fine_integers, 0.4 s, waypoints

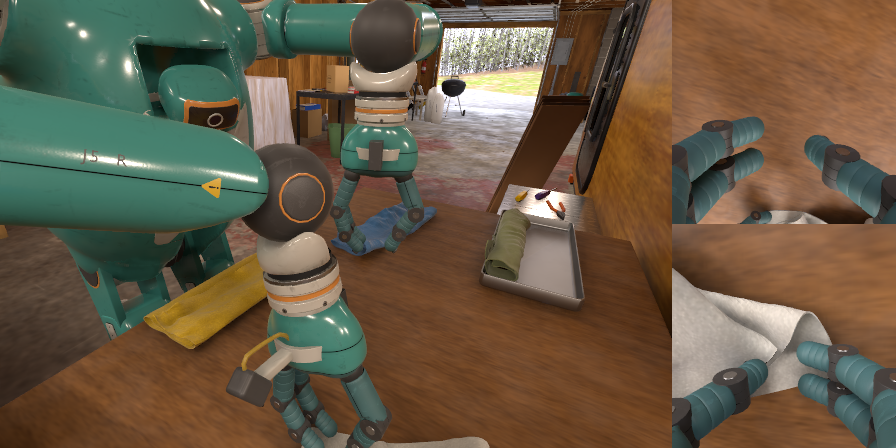R 515 -200 820, 23 -1 -97, -97 1 -23, 18, tips 0 -19 146, 12 16 146, -12 17 146. L 450 -7 928, 4 -1 -100, 94 33 3, 26, tips 0 22 146, 12 -21 147, -12 -21 147. Base. Camera 624 -394 1138, -47 78 -41, 85 53 3
51520,-19999,82004,-20900,21095,-2502,1840,0,-1911,14564,1151,1627,14620,-1151,1651,14611,45016,-671,92839,17952,25385,236,2567,0,2206,14567,1151,-2072,14661,-1151,-2070,14690,0,0,0

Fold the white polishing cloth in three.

49012,-17725,81500,-20886,21098,-2496,2136,0,-1933,14571,1151,1934,14746,-1152,1910,14755,45026,-679,92841,17953,25383,237,2632,0,2237,14576,1152,-2124,14704,-1151,-2107,14700,-23,1,0
